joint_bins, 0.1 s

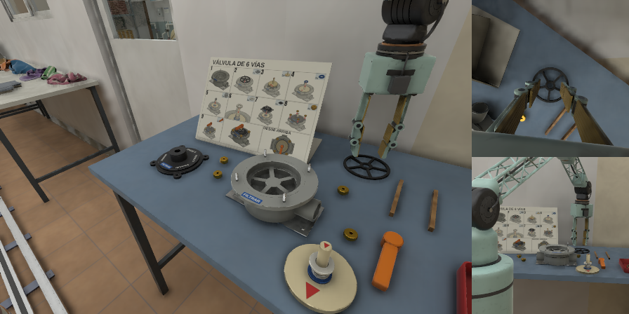R joints 25 61 65 0 55 -51, 927 -426 60, -1 0 -100, 43 -90 -1, 58. Torso joints 157. Base. Camera 276 -490 406, 64 55 -54, 62 -78 -6

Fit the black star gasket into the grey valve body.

128 129 129 128 125 128 84 128 128 128 128
